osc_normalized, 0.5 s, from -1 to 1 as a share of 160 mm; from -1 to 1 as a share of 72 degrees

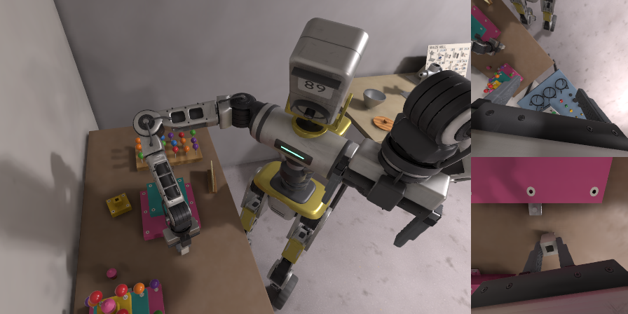R 376 -194 36, -1 0 -100, -92 39 1, 27. L 345 209 606, 0 0 -100, 0 100 0, 110. Base. Camera 676 163 962, -60 -37 -71, -60 80 9

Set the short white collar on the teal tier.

[-0.054, -0.109, 0.529, -0.002, -0.001, -0.029, 1.00, 0.000, 0.000, 0.000, 0.000, 0.000, 0.000, -1.00, 0.000, 0.000, 0.000]
